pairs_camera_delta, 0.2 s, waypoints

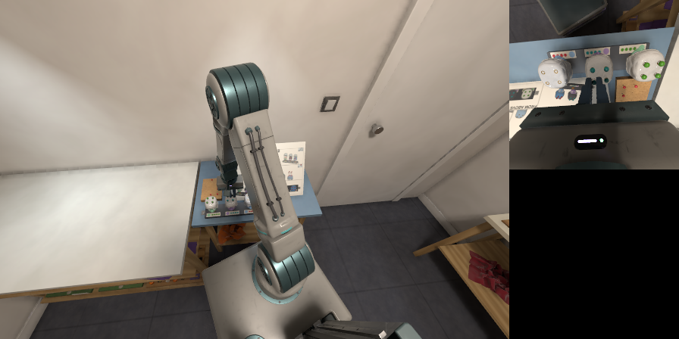R -105 119 806, 0 66 75, -100 7 -7, 7. Camera 816, 0 -66 -75

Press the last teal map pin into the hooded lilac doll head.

position x=+0 y=+7 z=+6 rotation rx=-0.2 ry=+0.0 rz=-0.1 grip=-7
